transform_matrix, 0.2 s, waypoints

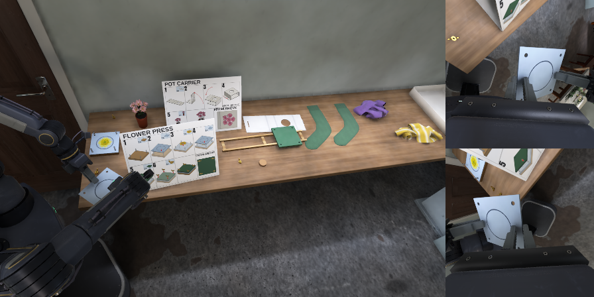R 398 -144 255, -16 46 -87, 28 -82 -49, 14. L 354 -16 256, 16 -46 -87, 29 -83 48, 13. Base. Camera 331 -675 1172, 44 42 -79, 76 -64 9
right matrix: 0.947 0.277 -0.164 0.398 0.322 -0.825 0.465 -0.144 -0.007 -0.493 -0.870 0.255; gripper: 0.014
left matrix: 0.943 0.291 0.163 0.354 0.334 -0.825 -0.456 -0.016 0.002 0.484 -0.875 0.256; gripper: 0.013
base: 0.000 0.000 0.000

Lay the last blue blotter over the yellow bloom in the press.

right matrix: 0.947 0.276 -0.167 0.397 0.322 -0.823 0.467 -0.142 -0.008 -0.496 -0.868 0.255; gripper: 0.011
left matrix: 0.943 0.289 0.165 0.354 0.333 -0.824 -0.459 -0.017 0.004 0.488 -0.873 0.256; gripper: 0.011
base: -0.001 0.003 -0.004
